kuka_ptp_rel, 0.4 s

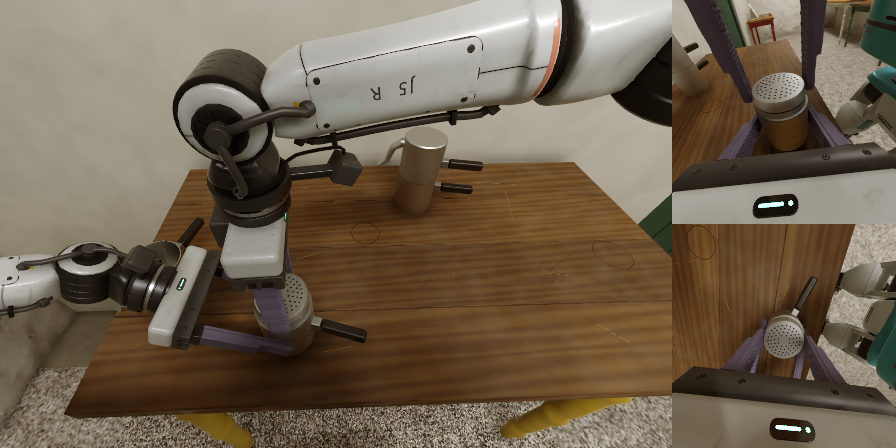R joints 109 0 -99 96 -71 79 -2, 351 74 116, 0 0 -100, -100 -7 0, 74. L joints 85 66 -117 117 -22 32 -102, 351 75 50, -3 -91 -42, -100 3 0, 81. Torso joints 318. Base. Camera 150 0 467, 69 0 -73, 0 -100 0

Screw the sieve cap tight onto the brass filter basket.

R: PTP_REL {A1 3.71, A2 -0.80, A3 -3.74, A4 0.06, A5 3.80, A6 -3.88, A7 43.86}
R: GRIP(64.1)
L: GRIP(71.3)
